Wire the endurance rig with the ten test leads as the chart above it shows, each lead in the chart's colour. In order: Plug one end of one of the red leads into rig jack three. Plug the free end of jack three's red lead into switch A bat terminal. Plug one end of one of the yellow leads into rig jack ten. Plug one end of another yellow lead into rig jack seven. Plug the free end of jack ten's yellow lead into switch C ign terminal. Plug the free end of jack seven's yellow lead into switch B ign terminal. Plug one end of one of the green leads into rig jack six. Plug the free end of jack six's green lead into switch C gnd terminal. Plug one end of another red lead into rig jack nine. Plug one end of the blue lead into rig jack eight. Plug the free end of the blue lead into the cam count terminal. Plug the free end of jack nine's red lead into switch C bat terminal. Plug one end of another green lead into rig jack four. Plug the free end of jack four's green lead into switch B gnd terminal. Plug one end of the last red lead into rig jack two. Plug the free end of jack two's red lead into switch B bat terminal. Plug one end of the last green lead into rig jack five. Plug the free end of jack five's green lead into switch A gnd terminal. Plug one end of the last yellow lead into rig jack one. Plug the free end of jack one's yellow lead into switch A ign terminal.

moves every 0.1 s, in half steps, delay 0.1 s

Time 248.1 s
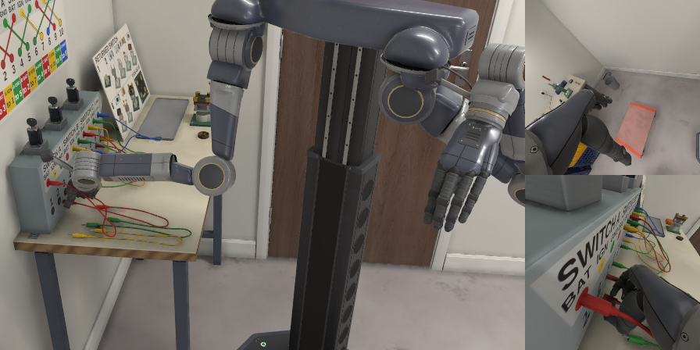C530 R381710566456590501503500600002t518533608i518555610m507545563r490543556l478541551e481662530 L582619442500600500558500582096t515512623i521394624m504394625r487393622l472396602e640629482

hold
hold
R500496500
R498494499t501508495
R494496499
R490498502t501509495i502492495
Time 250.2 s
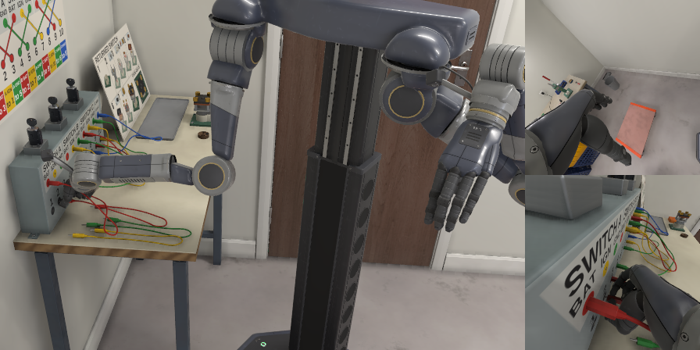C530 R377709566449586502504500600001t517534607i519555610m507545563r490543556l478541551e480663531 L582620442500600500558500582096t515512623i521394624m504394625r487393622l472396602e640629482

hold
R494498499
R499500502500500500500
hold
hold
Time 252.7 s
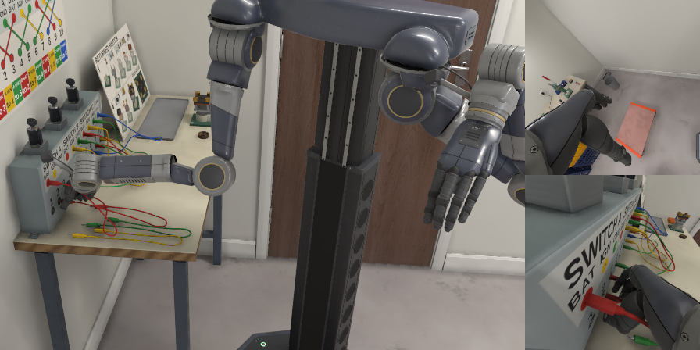C530 R380710565453588501503500600007t517531607i518563608m507544574r490541563l479539559e482663532 L581619442500600500558500582096t515512623i521394624m504394625r487393622l472396602e640629482

R517504501499500493500r500500502
R513504501499500493500
R508502502501500494500r500499501
hold
hold
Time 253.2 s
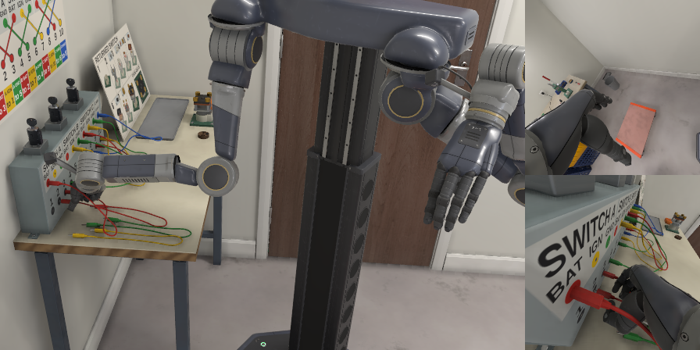C530 R384711565458591502503500600007t517531607i518563608m507544574r490540566l479539560e483663532 L582619442500600500558500582096t515512623i521394624m504394625r487393622l472396602e640629482

hold
Rt500501500i500499500
Rt500505500i501495500
Ri501495500
Ri500495500
Ri500495500
Rt500501500i500495500
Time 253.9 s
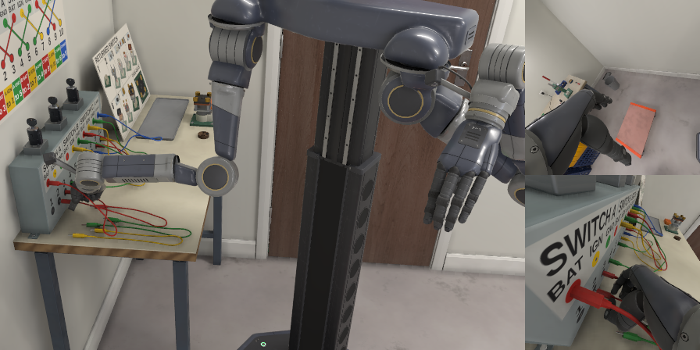C530 R384711565458591502503500600000t517536607i518557608m507544574r490540566l479539560e483663532 L582619442500600500558500582096t515512623i521394624m504394625r487393622l472396602e640629482

Rt500502499i501494499
Rt501500498i501497498
Rt501504496i501495496m500500498r500500498l500500498
Rt501510495i502490494m500500497r500500497l501500497
Rt501511495m500500497r500500497
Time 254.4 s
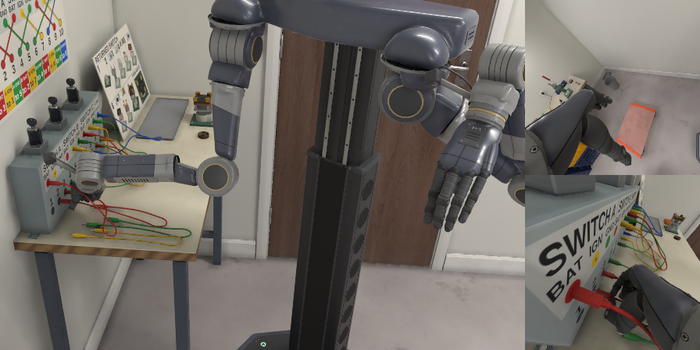C530 R384711565458591502503500600000t518535606i519554608m507544573r490540565l479539559e483663532 L582619442500600500558500582096t515512623i521394624m504394625r487393622l472396602e640629482

Rm500500497r500500497l501501497
Ri502490494m500500497r500500497
Rt501511494m500500497r500500497l500500498
Ri502489493m500500497r500500497l500500498
Rm500500497l500500498
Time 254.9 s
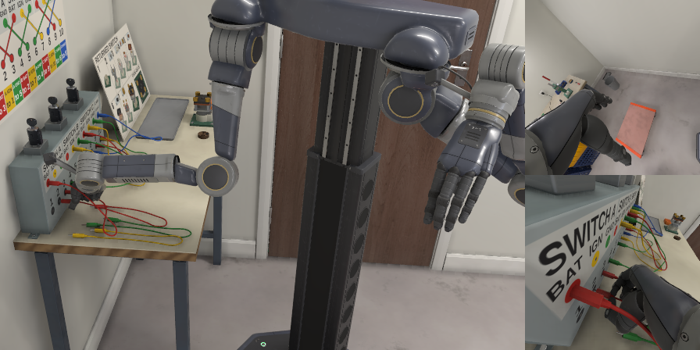C530 R384711565458591502503500600000t518537606i520553608m507544568r491540560l479540555e483663532 L582619442500600500558500582096t515512623i521394624m504394625r487393622l472396602e640629482

Rm500500497r500501498l500501498
R496500500t501509495i501491494m500500497l500501498
R491500500m500501498r499501498
R485498500499500502500t501509495i500490494r499501499l500501499
R477496494t501511495m500501499
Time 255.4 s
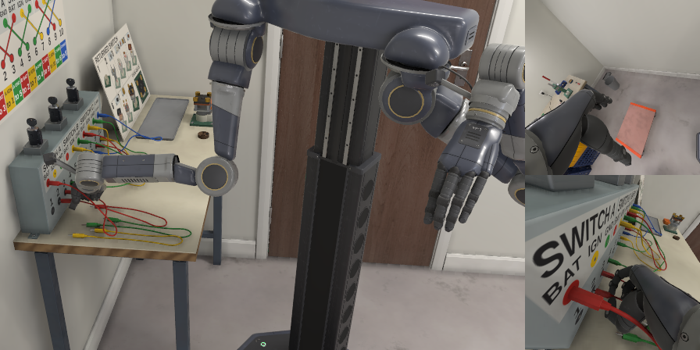C530 R384712566459591502505500600000t517537606i524552607m507544563r490541557l479541552e482663531 L582619442500600500558500582096t515512623i521394624m504394625r487393622l472396602e640629482

R472496494i498491495r500502499
R469498495
R470498493
R470496493
R484496493
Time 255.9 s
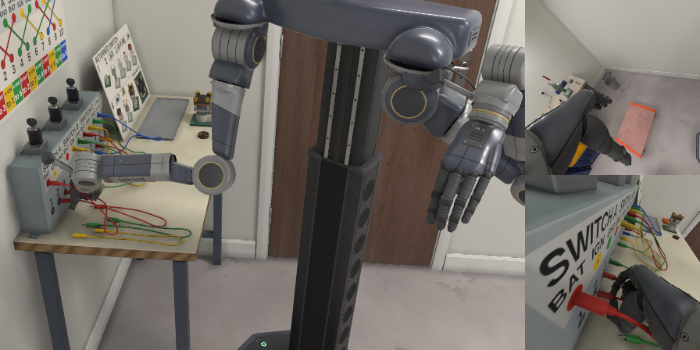C530 R382712566458591502505500600000t513538605i520553608m507545563r490543556l478541551e479662530 L583620443500600500558500582096t515512623i521394624m504394625r487393622l472396602e640629482

R503494493
R509494495
Ri501488493
hold
hold
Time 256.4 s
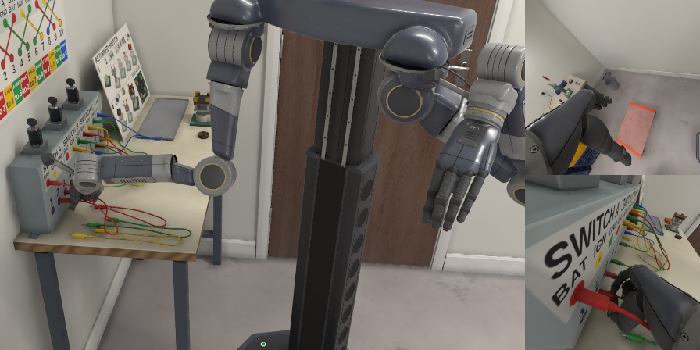C530 R382712565458591501504500600000t515540605i519552609m507545563r490543556l478541551e482663531 L581619442500600500558500582096t515512623i521394624m504394625r487393622l472396602e640629482

Rt504509496i503489492
R498492495
R497492492
R492490494
R485490495
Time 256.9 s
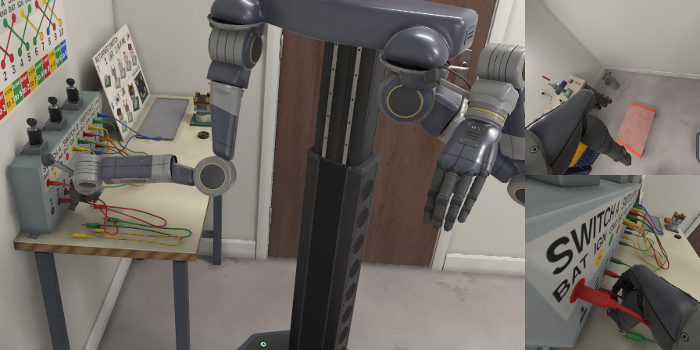C530 R382712565458591502504500600000t516541605i519552609m507545563r490543556l478541551e481663531 L581619443500600500558500582096t515512623i521394624m504394625r487393622l472396602e640629482

R478490494
R472490494
R472490494
R479488497t505509495i503488491
R503486497
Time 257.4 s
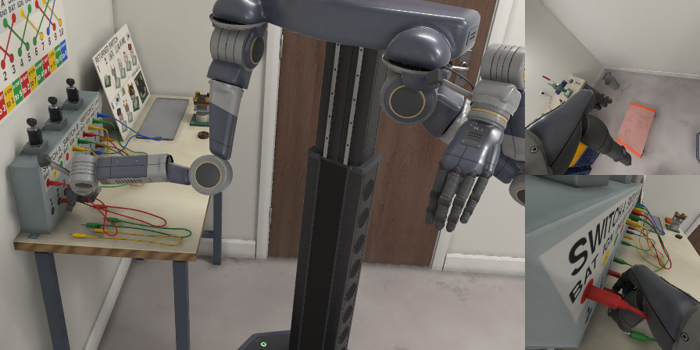C530 R380713565459591502505500600000t515541605i519551609m507545562r490543556l478541551e478662530 L582619442500600500558500582096t515512623i521394624m504394625r487393622l472396602e640629482

R517486497
R516488499
Ri503487491
hold
hold
